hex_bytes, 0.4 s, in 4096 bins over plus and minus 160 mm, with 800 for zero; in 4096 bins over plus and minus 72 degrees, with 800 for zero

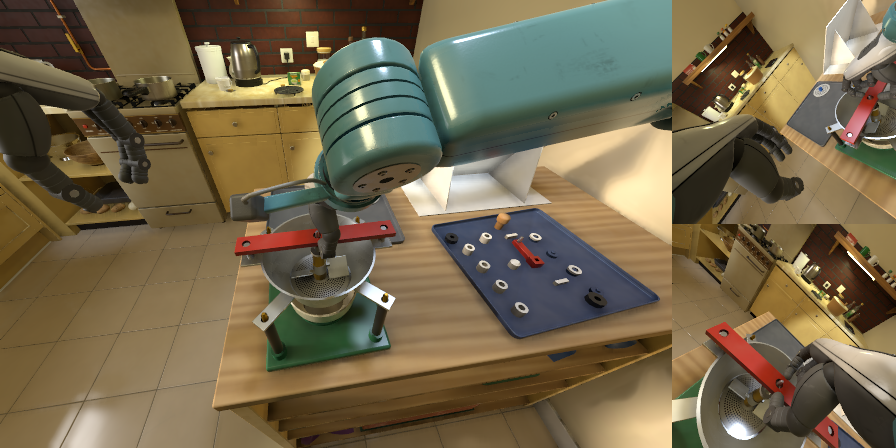R -18 252 243, -2 100 -2, -20 2 98, 13, tips 19 27 107, 19 65 108, 6 45 63. L -235 137 211, 1 100 0, -17 0 -99, 35, tips 15 -22 124, 24 -72 125, 6 -72 125. Base. Camera 1300, 0 67 74, 100 0 0

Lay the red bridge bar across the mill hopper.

7FC7FF84F800800800FFF800800800800800800800800800800800800800800800A17800800800800800800800800800800800800
